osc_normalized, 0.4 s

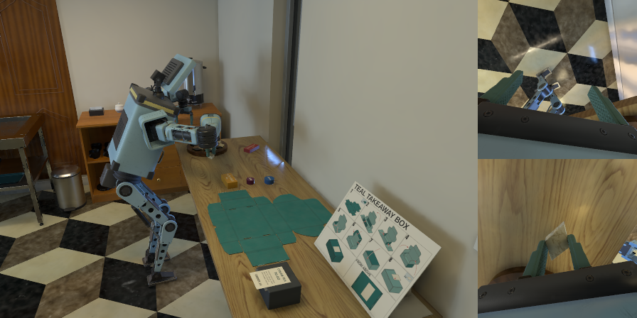R 344 -249 75, 0 -1 -100, -94 -35 0, 35. L 342 361 87, 0 0 -100, 74 -67 0, 110. Base. Camera -245 -2091 880, 35 85 -40, 92 -38 0

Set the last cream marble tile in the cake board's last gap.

[0.057, 0.587, 0.000, 0.011, 0.012, 0.048, 0.55, 0.000, 0.000, 0.000, 0.000, 0.000, 0.000, -1.00, 0.000, 0.000, 0.000]
